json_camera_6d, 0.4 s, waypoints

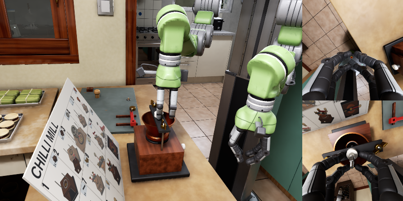R 43 36 657, -5 91 41, 5 -41 91, 33, tips 18 -25 146, 18 24 146, -18 13 146, -18 -13 146. L 258 151 598, -5 91 42, -94 -18 28, 4, tips 18 10 147, 18 -10 147, -18 -10 147, -18 10 147. Base. Camera 490, 5 -91 -42
{"right": {"position": [0.043, 0.036, 0.657], "rotation": [-0.998, -0.065, 0.027, 0.051, -0.412, 0.910], "gripper": 0.033, "thumb": [0.018, -0.025, 0.146], "index": [0.018, 0.024, 0.146], "middle": [-0.018, 0.013, 0.146], "ring": [-0.018, -0.013, 0.146]}, "left": {"position": [0.258, 0.151, 0.598], "rotation": [-0.330, 0.382, -0.863, -0.943, -0.178, 0.282], "gripper": 0.004, "thumb": [0.018, 0.010, 0.147], "index": [0.018, -0.010, 0.147], "middle": [-0.018, -0.010, 0.147], "ring": [-0.018, 0.010, 0.147]}, "base": [0.000, 0.000, 0.000]}

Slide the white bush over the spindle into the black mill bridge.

{"right": {"position": [0.043, 0.032, 0.655], "rotation": [-0.998, -0.064, 0.030, 0.053, -0.417, 0.907], "gripper": 0.045, "thumb": [0.018, -0.029, 0.147], "index": [0.018, 0.028, 0.147], "middle": [-0.018, 0.026, 0.147], "ring": [-0.018, -0.026, 0.147]}, "left": {"position": [0.257, 0.151, 0.598], "rotation": [-0.330, 0.381, -0.864, -0.943, -0.178, 0.282], "gripper": 0.004, "thumb": [0.018, 0.011, 0.147], "index": [0.018, -0.010, 0.147], "middle": [-0.018, -0.010, 0.147], "ring": [-0.018, 0.010, 0.147]}, "base": [0.000, 0.000, 0.000]}
